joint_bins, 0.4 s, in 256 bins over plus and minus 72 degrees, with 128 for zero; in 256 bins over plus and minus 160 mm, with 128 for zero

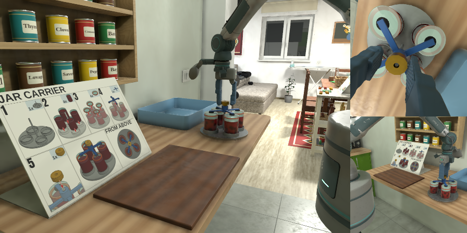R joints 42 48 85 0 48 54, 498 -427 138, -1 0 -100, 99 -10 -1, 43. Torso joints 344. Base. Camera 346 700 361, 29 -92 -25, -95 -30 0

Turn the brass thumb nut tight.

127 125 134 128 125 41 121 128 128 128 128
